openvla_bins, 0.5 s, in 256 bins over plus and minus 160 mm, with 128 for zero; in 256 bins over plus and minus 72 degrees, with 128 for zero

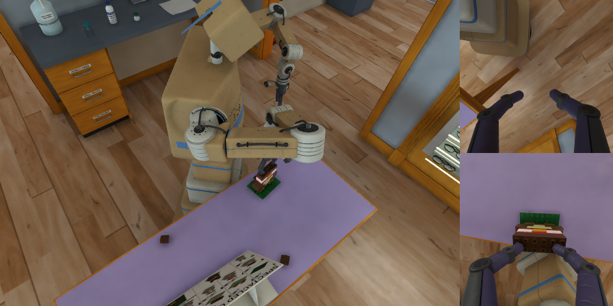R 161 56 1205, 0 58 82, -71 58 -41, 48, tips 0 -30 144, 0 35 146. L 252 -261 1514, -2 60 80, 1 -80 60, 43, tips 0 31 146, 0 -29 147. Base. Camera 1861, 2 -60 -80

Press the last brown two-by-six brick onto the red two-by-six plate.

131 118 118 130 130 127 15 128 143 125 128 109 123 128 128 128 128 128 128 89 128 128 128 128 128 128 128 128 128
